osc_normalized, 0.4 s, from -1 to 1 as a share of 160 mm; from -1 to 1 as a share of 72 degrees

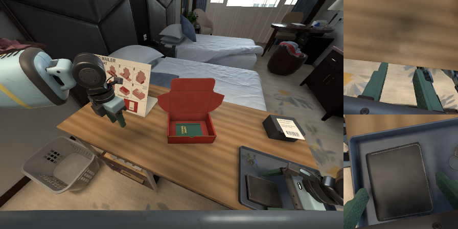R 268 -355 32, 12 38 -92, 95 -31 -1, 105. L 472 210 181, 0 0 -100, -48 -88 0, 40. Base. Head 0 47. Camera 187 0 528, 68 0 -73, 0 -100 0

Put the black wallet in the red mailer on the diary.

[-0.002, 0.002, -0.048, 0.000, 0.000, 0.000, -0.51, 0.000, 0.000, 0.000, 0.000, 0.000, 0.000, 0.27, 0.000, 0.000, 0.000, 0.000, 0.000]
